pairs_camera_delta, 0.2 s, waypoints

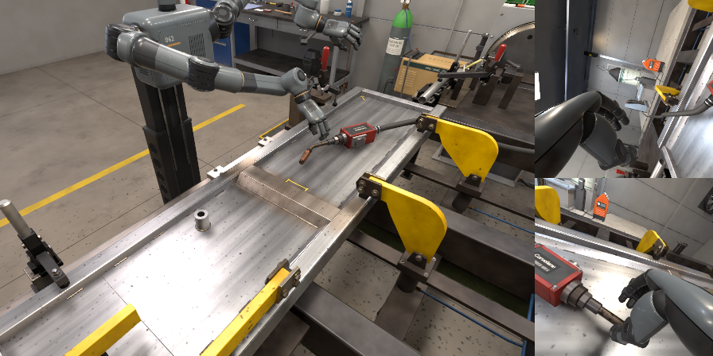R 200 -177 1203, 19 70 69, 47 55 -69, 40, tips 17 19 124, 26 75 125, 6 75 125, -13 40 67. L 339 -534 1258, 69 40 60, -61 -11 78, 38, tips 17 -20 124, 26 -74 125, 6 -74 124, -15 -75 121. Camera 787, 1 -78 -63

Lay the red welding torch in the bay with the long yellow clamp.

R: position x=+5 y=+19 z=+8 rotation rx=+0.1 ry=-0.1 rz=-0.3 thumb thumb_x=+0 thumb_y=+0 thumb_z=+0 index index_x=+0 index_y=+0 index_z=+0 ring ring_x=+0 ring_y=+1 ring_z=+0 | L: position x=-1 y=+1 z=+0 rotation rx=+0.0 ry=+0.0 rz=+0.4 grip=+1 thumb thumb_x=+0 thumb_y=+0 thumb_z=+0 index index_x=+0 index_y=+0 index_z=+0 middle middle_x=+0 middle_y=-1 middle_z=+0 ring ring_x=+0 ring_y=+0 ring_z=+0
